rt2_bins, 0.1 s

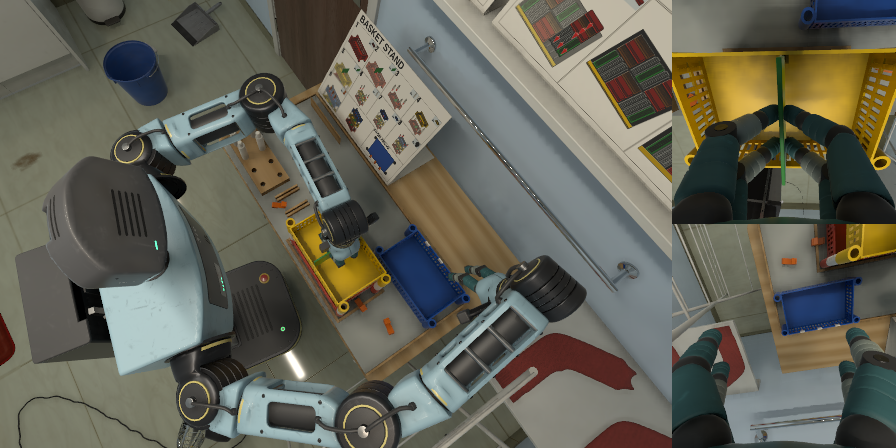R 574 -288 369, 0 0 -100, 0 100 0, 112, tips 19 -66 131, 19 66 131, -19 66 131, -19 -66 131. L 388 -55 227, 0 3 -100, 14 -99 -3, 0, tips 18 5 130, 19 -9 131, -19 -8 131, -19 6 130. Base. Camera 271 -231 1066, 16 27 -95, 92 -39 4

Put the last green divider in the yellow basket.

0 128 128 128 128 128 128 0 128 128 128 128 128 128 128 128 128 128 128 128 128 128 126 128 128 128 255 128 128 128 128 128 128 128 128 128 128 128 128 128 128 128
